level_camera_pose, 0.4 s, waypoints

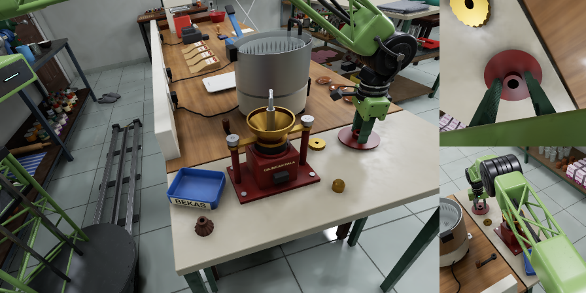R 346 448 543, 0 100 0, 14 0 99, 45. Base. Camera 461, -8 62 78, 99 13 0
R587612386500600500514500599045 B500500500

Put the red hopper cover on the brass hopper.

R587612386500600500514500599023
